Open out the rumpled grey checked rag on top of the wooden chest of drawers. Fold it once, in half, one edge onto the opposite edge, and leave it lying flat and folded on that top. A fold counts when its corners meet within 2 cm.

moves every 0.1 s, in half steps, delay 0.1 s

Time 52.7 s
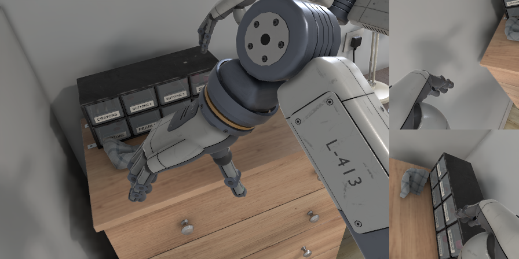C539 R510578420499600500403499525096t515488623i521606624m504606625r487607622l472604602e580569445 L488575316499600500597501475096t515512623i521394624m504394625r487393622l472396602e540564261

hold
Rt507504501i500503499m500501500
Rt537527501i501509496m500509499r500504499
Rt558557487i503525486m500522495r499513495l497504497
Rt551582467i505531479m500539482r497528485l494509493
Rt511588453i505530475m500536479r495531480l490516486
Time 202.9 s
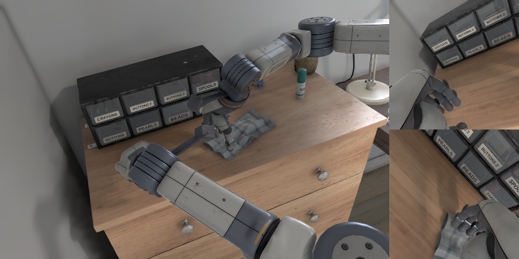C539 R500627395508599487449516584060t515510624i521584625m504584625r487585622l473584611e562580425 L463619361499597525557521421025t515473624i521433625m504432625r487432622l472430609e529582289

R513476507499498501500
R528458518500496503500
R543446528501494504500e531474545
R555450538501494504500e545460556 Le500500500
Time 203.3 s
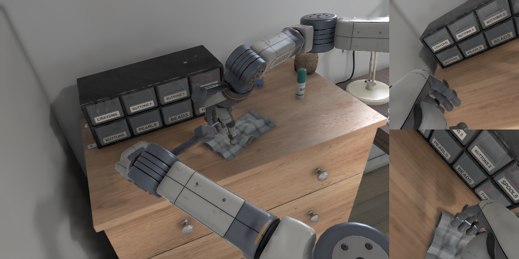C539 R503622397507599487447515584060t515510624i521584625m504584625r487585622l473584611e564578429 L463619361499597525557521421025t515473624i521433625m504432625r487432622l472430609e529582289

R565460546500492503500e559466563
R569472550499490501500e566486561
R569478553499490501500e575496559
R572486556498490504500e585496555
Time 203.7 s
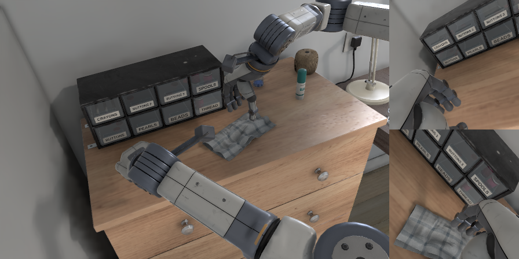C539 R516613407505599487442513580060t515510624i521584625m504584625r487585622l473584611e576572442 L463619361499597525557521421025t515473624i521433625m504432625r487432622l472430609e529582289

R572492556498490504500
R572496556499490501500
R569500556499492501500
R564500553497492503500
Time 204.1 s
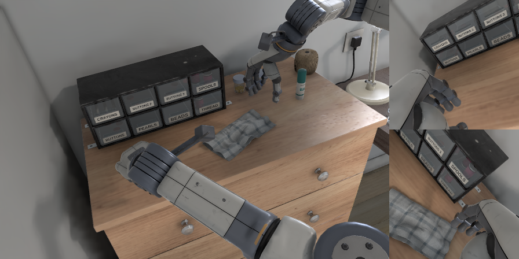C539 R532611419503599487436512576060t515510624i521584625m504584625r487585622l473584611e596572453 L463619361499597525557521421025t515473624i521433625m504432625r487432622l472430609e529582289

R555500544496494501500
R540500531497496500500
R522500518
R508500509
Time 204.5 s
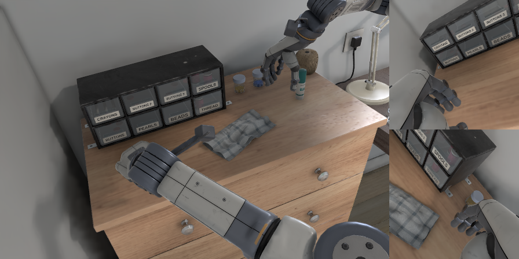C539 R544611428502599485432513572060t515510624i521584625m504584625r487585622l473584611e616572457 L463619361499597525557521421025t515473624i521433625m504432625r487432622l472430609e529582289

R503500503500500500500
hold
R500500500
Rt500506500i500494500m500494500r500494500l499501499
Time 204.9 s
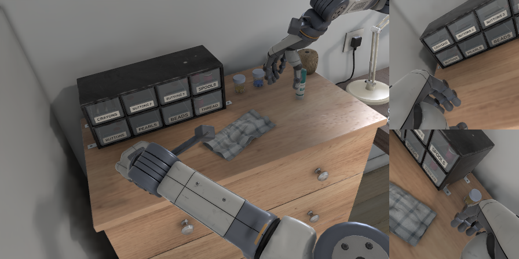C539 R545611429502599485432513572060t515510624i521584625m504584625r487585622l473584611e618572457 L463619361499597525557521421025t515473624i521433625m504432625r487432622l472430609e529582289

R493504498501504501500t500502500i500499500m500499500l499497498
R485506495503510503500t500510500i500495500m500498500r500494500l499497498
R472512488504520502500t500504500i500495500m500495500r500495500
R464518482506528503500t500504500i500495500m500495500r500495500l500499499
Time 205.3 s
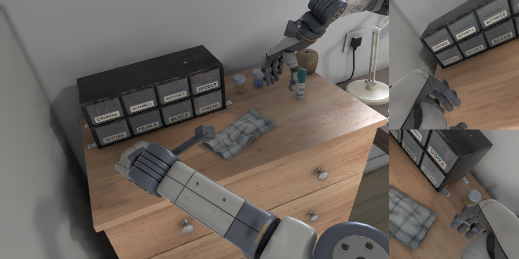C539 R543611429500599486435511576051t515516624i521580625m504582625r487579622l473580609e615572457 L463619361499597525557521421025t515473624i521433625m504432625r487432622l472430609e529582289

R458522479506532503500t500503500i500495500m500495500r500495500l500495500
R457524478506534503500t500504500i500495500m500495500
R454528475506534503500t500502500i500499500m500499500r500498500
R456530473507534502500t501511498i500494499m500497499e416508466
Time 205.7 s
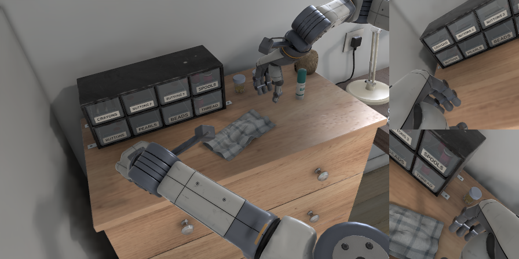C539 R533616424495599490456506589039t515520624i521573625m504575625r487574622l472575609e599575454 L463619361499597525557521421025t515473624i521433625m504432625r487432622l472430609e529582289

R458530473507534502500t499500500i500499500m500500501e425502464
R458528473506534500500t500507499i500495500m500497500e426494460
R460532475504532499500t499496501i500501501m500499501e432492454
R463532475506530500500i500501500e438496454
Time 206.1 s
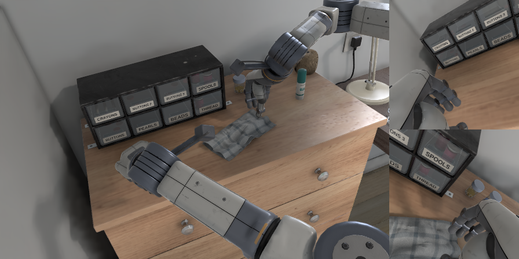C539 R524623419493600496480502598032t515525624i521570625m504573625r487573622l472575609e582575446 L463619361499597525557521421025t515473624i521433625m504432625r487432622l472430609e529582289

R472532479504522502500e454494460
R485534487503514500500e471498475
R493530493e483492485
R499528496e495500494
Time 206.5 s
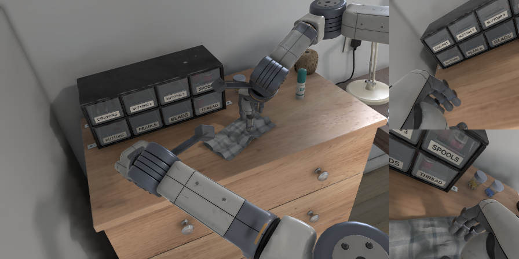C539 R519631415493600500494499600036t515521625i521572625m504573626r487573622l472575609e571574438 L463619361499597525557521421025t515473624i521433625m504432625r487432622l472430609e529582289

R500522497
R501524499
R500518500
R500512500
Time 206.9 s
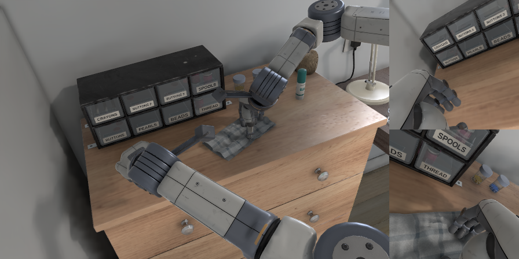C539 R519635414493600500494500600036t515521625i521572625m504573626r487573622l472575609e570575437 L463619361499597525557521421025t515473624i521433625m504432625r487432622l472430609e529582289

hold
hold
hold
R501494499m500500499 Lt500510500i500490500m500491500r500491500l500491500
R501486499 L500498500
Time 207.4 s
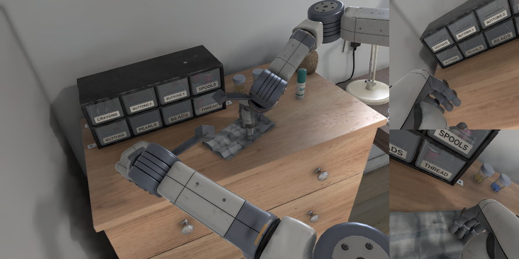C539 R519636414493600500494500600036t515521625i521572625m504573626r487573622l472575609e570576437 L463619361499597525557521421026t515473624i521433625m504432625r487432622l472430609e529582289

R500472500e500474503 L500496500i500492500
R500460500t500494500i500506500m500506500r500506500l500506500e500458500 L500494500t500504500i500497500m500496500r500496500l500496500e501498499
R504450502499496499500t500488500i500512500m500512501r500512500l501509500e507446504 L501492499t500514500i500487500m500487500r500487500l500487499
R511446503497492500500e518438510 L503490497
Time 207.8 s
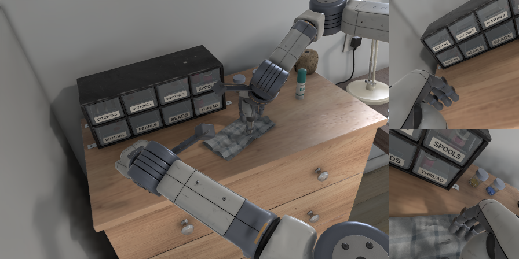C539 R519630414493600500494500600042t515519625i521575625m504576625r487576622l472578609e570571437 L463618361499597525557521421046t515483624i521423625m504422625r487422622l472420610e529582289

R527446508496482501500i500507500e536446524 L507488496
R539450512496474501500t500497500i500503500m500503500l499505500e555460538 L511486495t500504500
R543458514494470500500t500494500i500506500m500505500r500505500l499508499 L514486495
R543464517494468500500m500505500 L511488495
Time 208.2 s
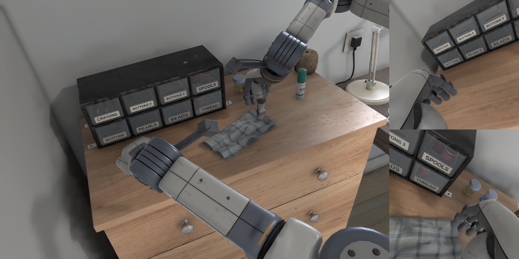C539 R525618416493600496479502598061t515509625i521584625m504585626r487585622l473586609e578560442 L465615360499597525557521421070t515496624i521411625m504411625r487411622l472409608e529581287

R545468521494468500500 L509490495
R545472524494468497500 L509490497
R544474527494468497500 L507490496
R543480528494470497500 L504492496
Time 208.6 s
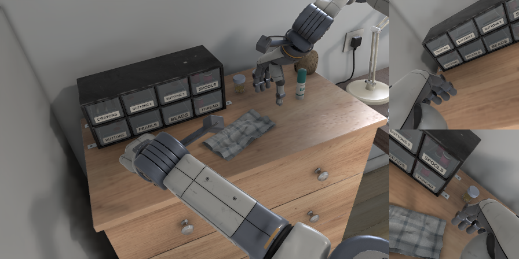C539 R535612421495599490456507589070t515504625i521589625m504589626r487589622l472591608e594559451 L467613359499597525557521421070t515496624i521411625m504411625r487411622l472409608e530580284

R539486527494472497500 L506494497
R535490525497476497500 L504494499
R525494518499482499500
R515496510499490499500 L501498499
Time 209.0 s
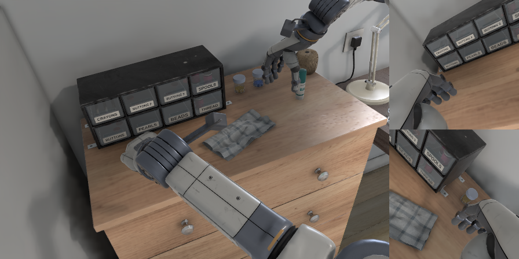C539 R544609426499599487440510579070t514504625i521589625m504589626r487589622l472591608e611563456 L468611358499597525557521421070t515496624i521411625m504411625r487411622l472409608e530580283

R507498504499496499500
L500500500
hold
hold
